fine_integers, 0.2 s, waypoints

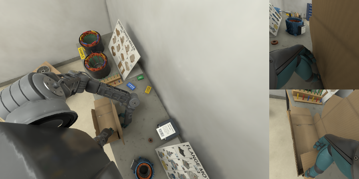R 9 143 75, -31 -17 -94, 82 44 -35, 79, tips 15 0 124, 22 94 126, 4 95 125, -12 97 122. L 150 184 56, -60 31 -74, 29 94 16, 42, tips 15 -19 124, 21 -75 126, 4 -75 125, -12 -76 122. Base. Head 55 69. Camera 192 46 931, 21 30 -93, 82 -57 0
886,14324,7549,-14998,-25146,4558,7918,1464,3,12449,2152,9357,12586,397,9484,12533,-1226,9650,12160,15026,18350,5588,-2856,-24115,-3333,4171,1527,-1854,12422,2082,-7531,12562,402,-7520,12507,-1230,-7552,12207,0,0,0,9587,11993

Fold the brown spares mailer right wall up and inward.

249,15270,7391,-18416,-23215,2641,8692,1469,-400,12445,2149,9755,12581,398,9812,12530,-1226,9950,12160,14996,18341,5579,-2854,-24115,-3330,4164,1540,-1843,12423,2104,-7519,12510,404,-7532,12574,-1232,-7538,12204,25,32,-9,9583,11993
